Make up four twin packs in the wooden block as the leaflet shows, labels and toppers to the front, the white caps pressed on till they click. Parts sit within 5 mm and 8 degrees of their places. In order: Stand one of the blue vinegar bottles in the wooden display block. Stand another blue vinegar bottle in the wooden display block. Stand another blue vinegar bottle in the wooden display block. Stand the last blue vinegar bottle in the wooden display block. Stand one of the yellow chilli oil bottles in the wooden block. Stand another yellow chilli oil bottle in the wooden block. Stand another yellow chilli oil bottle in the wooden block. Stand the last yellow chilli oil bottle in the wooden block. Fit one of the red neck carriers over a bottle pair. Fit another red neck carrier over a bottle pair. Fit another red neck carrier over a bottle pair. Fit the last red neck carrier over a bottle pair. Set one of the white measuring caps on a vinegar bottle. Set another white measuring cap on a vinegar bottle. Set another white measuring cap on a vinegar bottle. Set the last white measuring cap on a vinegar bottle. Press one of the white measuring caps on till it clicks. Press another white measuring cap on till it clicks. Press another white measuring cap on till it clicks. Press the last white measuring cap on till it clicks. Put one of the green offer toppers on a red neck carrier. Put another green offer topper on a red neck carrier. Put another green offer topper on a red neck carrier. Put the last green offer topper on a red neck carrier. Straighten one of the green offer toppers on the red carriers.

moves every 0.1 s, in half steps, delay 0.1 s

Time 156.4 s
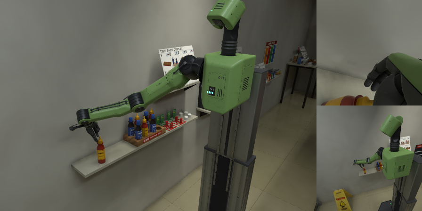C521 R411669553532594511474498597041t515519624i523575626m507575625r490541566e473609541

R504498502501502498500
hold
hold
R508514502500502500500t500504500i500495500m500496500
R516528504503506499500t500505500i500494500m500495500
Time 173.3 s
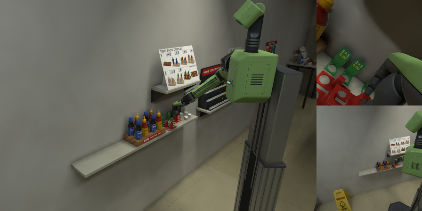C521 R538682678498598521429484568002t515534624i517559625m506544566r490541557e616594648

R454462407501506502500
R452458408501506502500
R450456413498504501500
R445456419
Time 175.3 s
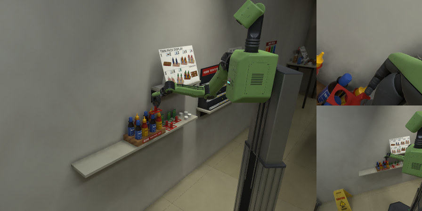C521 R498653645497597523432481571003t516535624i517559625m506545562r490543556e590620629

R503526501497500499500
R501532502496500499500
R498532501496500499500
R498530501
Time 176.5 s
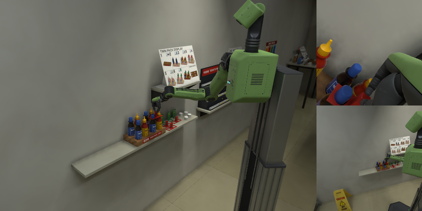C521 R499663645498598519431485571002t516535624i516559625m506545562r490543556e591623626

Rt500499500i500501500
Rt500497500i500502500
Rt500496500i499503500
R500496500t500495500i499504500
R501472497502502499500t500495501i500506500m500499505r500498504
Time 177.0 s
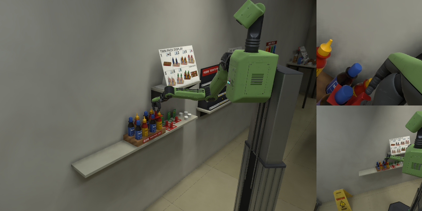C521 R499663646498598518431486571006t516532623i516561625m506545562r490543556e591623626

R506454494506502500500t500496501m500499504r500499505
R538472486i500503500m500499508r500499505
R574510483503498501500t500498500m500500503r500499506
R588542500499498509500m500500502
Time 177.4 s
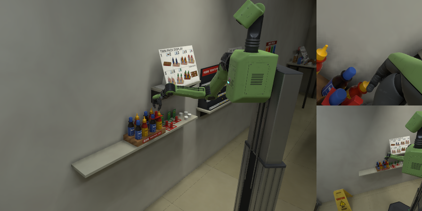C521 R502657644499598521432484571014t515527624i515567625m506544567r490542560e593621628

R580558521492500515500m500500502r500499504
R563568539485502519500
R547572550481500519500
R537570558480498517500m500500502
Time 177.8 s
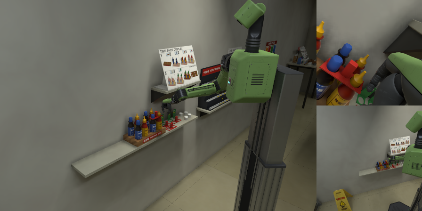C521 R518668648489598517434480572015t515526624i515568625m507543570r490540565e611610638

R536568562481498514500m500500502
R535568566481498512500m500500502
R534566567485496511500m500500502
R531564566488496510500
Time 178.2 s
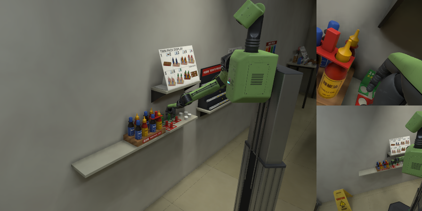C521 R525683660479598502434484574015t515526624i515568625m507543572r490540566e616603643

R527558561492496509500
R521544548496496508500
R515530535497498505500
R508516518
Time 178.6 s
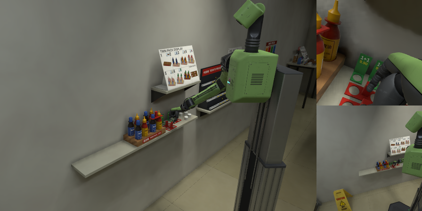C521 R531695672473596495433485573015t515526624i515568625m507543574r490540566e617608639

hold
hold
hold
hold
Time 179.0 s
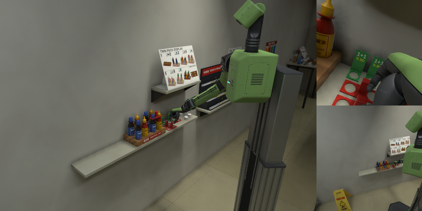C521 R532697675472596495433484573015t515526624i515568625m507543574r490540566e616610638

hold
R500500500500500500500
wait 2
R496512499501498502500t500504500i500495500
R491524499503498501500
R491526499503500501500i500495500
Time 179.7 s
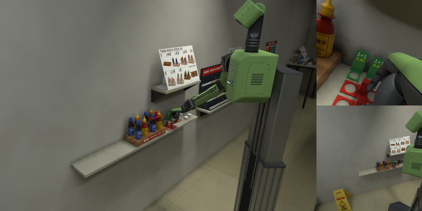C521 R532697675471596495433484572014t515526624i515567625m507543574r490540566e615611638

R494518500t499504500i500495500
R497510499i500495500
Rt500503500i501495500
Rt500504500i501494500
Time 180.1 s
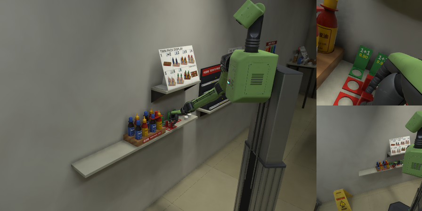C521 R530702675471596496433483572006t515531624i515560626m507543574r490540566e613615634

Rt501500500i500498500
Rt501504499i501495498
Rt501509497i501491496m500500497r500500497
Rt501511497
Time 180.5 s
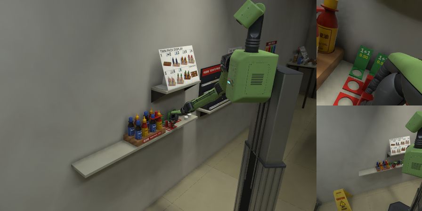C521 R530702675471596496433483572004t515531625i516558626m507543574r490540566e613615634

R500498500t500511497i501491497m500500497r500500497
R500486500m500500497r500500497
R499474496500498500500m500500497
R497462484499496498500m500500497r500500497
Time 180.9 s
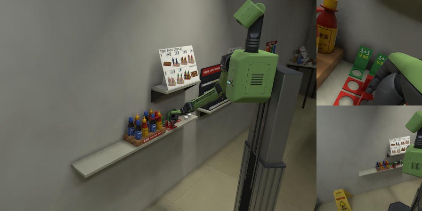C521 R530701675471596496433483572003t515533624i516557625m507543570r490540562e613614635

R497454470497496497500
R493442452498496494500m500500497r500501497
R489436437500496494500
R481438424500498494500
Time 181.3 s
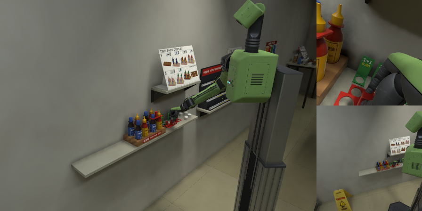C521 R529691669473596494431485571003t515533624i516558625m507544567r490541559e617605641

R474444418t501510497m500500497r500501498
R467450416501500502500
R459452416501502504500
R456452419502502506500m500501499r500501499
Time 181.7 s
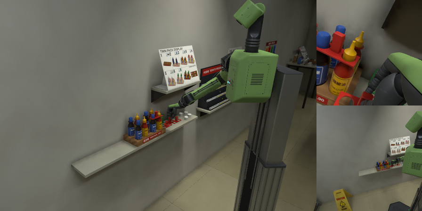C521 R524679653475597495430486570003t515533624i516558625m507544564r490542556e617599645

R457450421500502506500
R458452425500502506500
R460454431499502504500
R468462443499502503500
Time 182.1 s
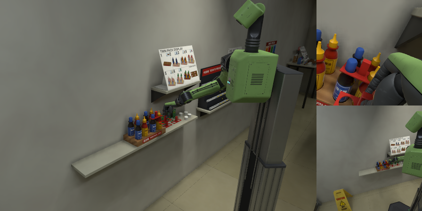C521 R515669636471596496432483571003t515533624i516558625m507545563r490543555e615608640

R476470457
R487484477
R495494491
R499500498498500501500
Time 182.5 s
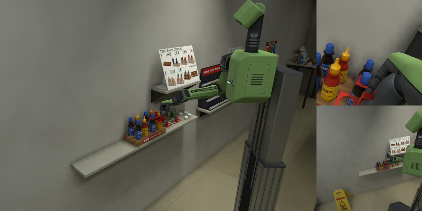C521 R510663627470595496433482572003t515533624i516558625m507545563r490543555e612616634

hold
R501500502500500500500
R500500500
R500510500e500510500
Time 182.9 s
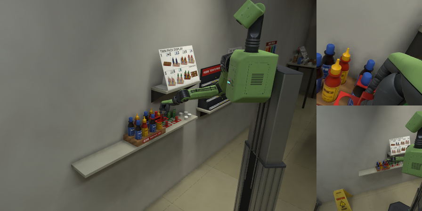C521 R509663627469595496433482572003t515533624i516558625m507545563r490543555e612616634

R500526500e500526500
R500540500e499540498
R500552500e501548496
R499554498e501550496
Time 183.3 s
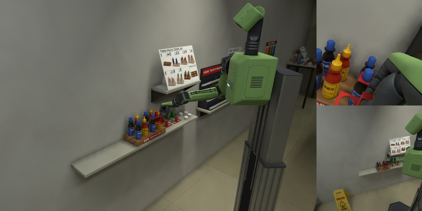C521 R509668627470595496433482572003t515533624i516558625m507545563r490543555e612620633

R501552497e501550497
R501546497e500546500
R500536500e499540504
R500520500e498526507
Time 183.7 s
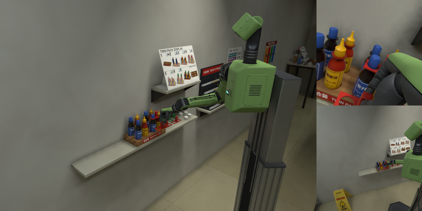C521 R510679627470595495433483572003t515533624i516558625m507545563r490543555e612631633

hold
hold
R499496498
R486482490500504500500
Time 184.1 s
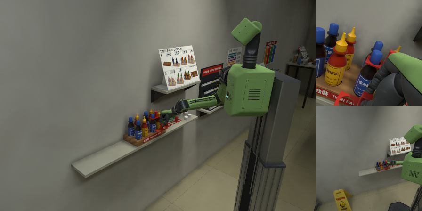C521 R509681627469595496433482572003t515533624i516558625m507545563r490543555e612634634

R471464482500508500500
R456444474503508501500
R444428469503506501500
R438418469501504504500
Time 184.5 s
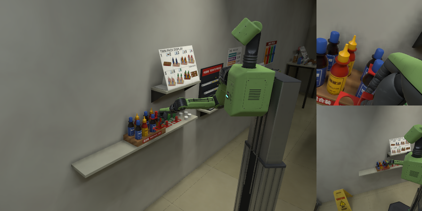C521 R504674624469595498437481575003t515533624i516558625m507545563r490543555e606639630

R435416472501502504500
R430420478t502510497
R426426483
R421446495499498498500
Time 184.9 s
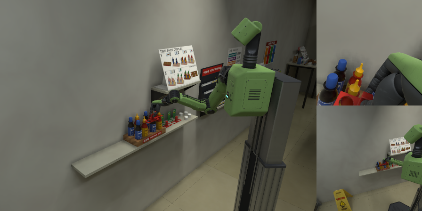C521 R491657618467594499438479576003t515533624i516558625m507545563r490543555e588645620

R422472505501496496500
R440500508499498496500
R463516508497500497500
R485516505
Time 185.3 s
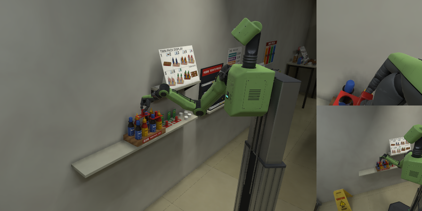C521 R475651618470595498436481575003t515533624i516558625m507545563r490543555e571644613

hold
hold
hold
R500506500503498501500
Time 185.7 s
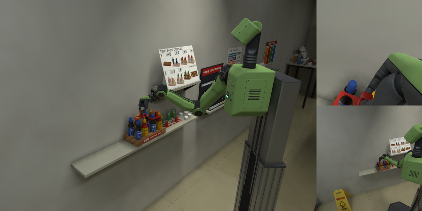C521 R473653618470595497436483575003t515533624i516558625m507545563r490543555e570644611

R499512498503494501500
R500522500502496499500
R500530500499498498500
R500536500
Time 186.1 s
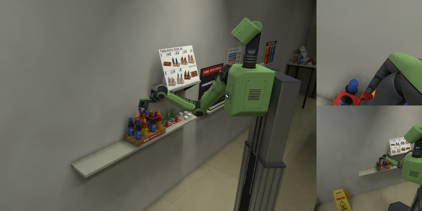C521 R473655618470595497435482573003t515533624i516558625m507545563r490543555e571645612

R500536500497500499500
R500534500497500499500
R500530500
R500518500
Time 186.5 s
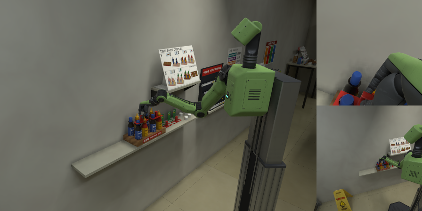C521 R473662619471596496434484573003t515533624i516558625m507545563r490543555e573646611

R500506500500500500500
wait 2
R500500500t501507498i501493498
Rt500502499i500498499
R500502500t500499500i500501500
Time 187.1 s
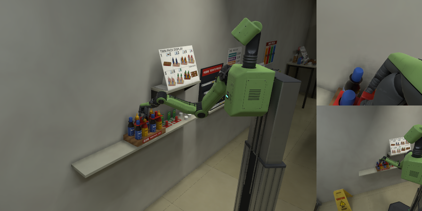C521 R473665619472596495434484573003t515533624i516558625m507545563r490543555e574647610

Rt500498500i500502500
Rt500497500i499503500
R502496499t500496500i499504500
R506474500503502501500t500494500i499508500m500498503r500498504
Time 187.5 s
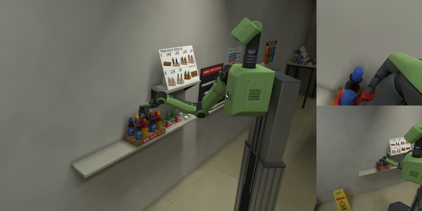C521 R473665619472596495434484573007t515531624i516560625m507545563r490543555e574647610

R518454505504504501500t500496500m500499507r500499505
R546456521510506497500m499500506r500500507
R573472540513510496500m499500504r500499506
R591488555516512499500m500500502r500499505
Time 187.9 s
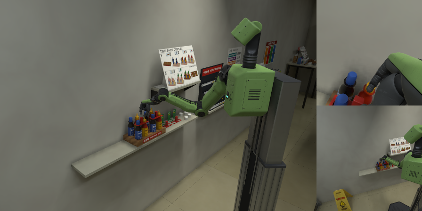C521 R478658621472596499436482574015t515526624i515568625m507543568r490542560e576645614

R594498565517514501500m500500502r500498503
R591506570518512498500m500500502r500499502
R583512572518512497500m500500502
R571518572518510492500m500500502
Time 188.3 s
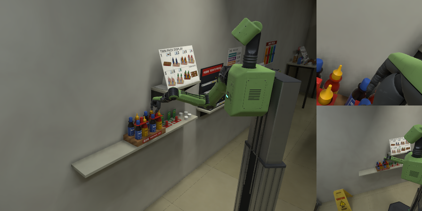C521 R497657634473595514443472577015t515526624i515568626m506543571r490540565e593636632

R561522573519508488500m500500502
R555528575520506483500m500500502
R552534578519506481500
R549542583517502482500
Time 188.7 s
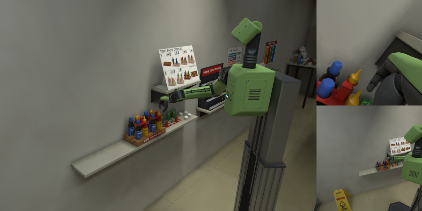C521 R511662650481594528445466576015t515526624i515568626m507543573r490540566e604620645

R546550586514498483500m500501501
R544558589508496485500
R542560587505494488500
R544562587501492489500
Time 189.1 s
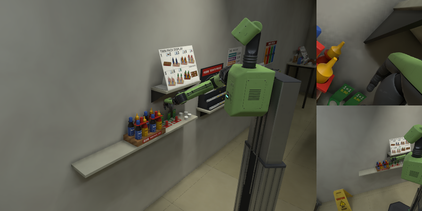C521 R521672669492593537440466572015t515526624i515568626m507543574r490540566e607607651

R546562586496492489500
R548560586495492491500
R552558584493492492500
R552554580492490494500
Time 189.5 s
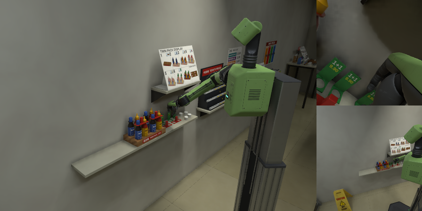C521 R530685687497594535433472569016t515526624i515568626m507544574r490540566e609603653

R550546572492490496500
R541536556493494498500
R531524539496496499500
R515512521
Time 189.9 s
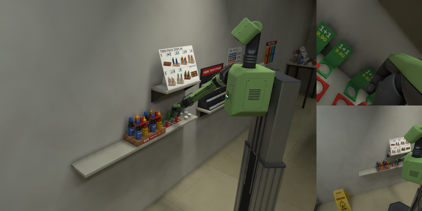C521 R541695702498595530428478566016t515526624i515568626m507544574r490540566e612606651

hold
hold
R499498498500500500500
hold
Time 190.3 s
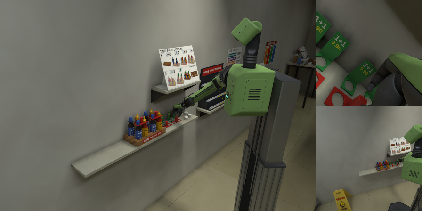C521 R543696705498596529428479566016t515526624i515568626m507544574r490540566e612608650

R500500500
hold
hold
R499512504t500503500i500495500
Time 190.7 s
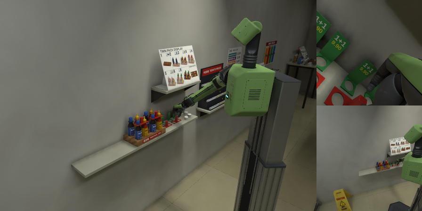C521 R543697705498596529428479566016t515526624i515568626m507544574r490540566e612608650

R498522507501500502500t500504500i500494500
R498526507
R497518505t500504500i501494500
R499510503t500503500i501494500
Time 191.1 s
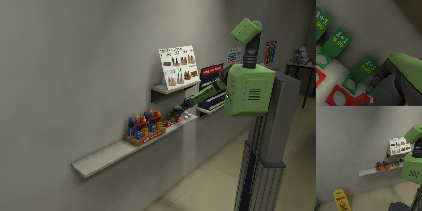C521 R543700706497596529428478566010t515529624i515563626m507544574r490540566e612614648

R498502501t500503500i501494500
Rt500503500i501494500
Rt500501500i500497499
Rt500505499i501494498m500500499r500500499
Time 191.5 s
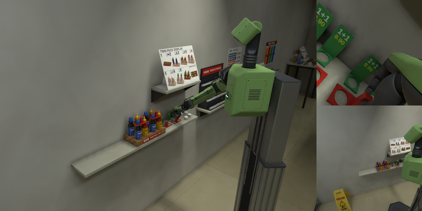C521 R543701706497596529428478566005t515531624i516558626m507544574r490540566e612616647

Rt501510497i502490496m500500497r500500497
hold
Rt501511497i501490497m500500497r500500497
Rm500500497r500500497
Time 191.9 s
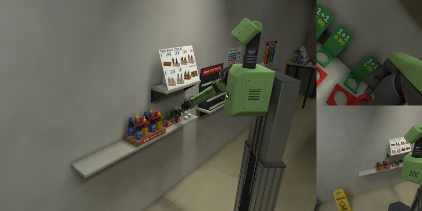C521 R543701706497596529428478566003t515532624i517557626m507544572r490540564e612615647

R500498500m500500497
R499488498m500500497r500500497
R498478492
R494472466497498499500m500500497r500501497
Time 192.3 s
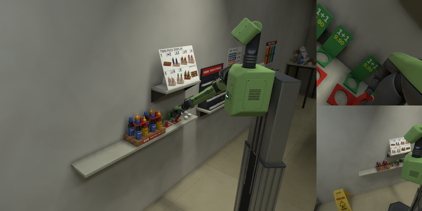C521 R543701706497596529428478566003t515532624i516556626m507544569r490540561e612614647

R490472440495500497500
R486468414497502497500
R484466400499504496500m500500497r500501498
R480464397500504500500
